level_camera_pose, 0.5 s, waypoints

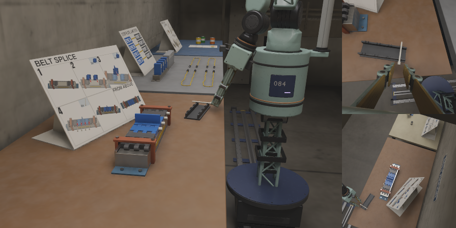R 198 387 1323, -36 92 13, 33 -1 94, 32. Base. Camera 433, 0 32 95, 100 0 0
R550597581464592513533499594032 B500500500

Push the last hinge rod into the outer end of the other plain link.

R548599581464593513534500594032
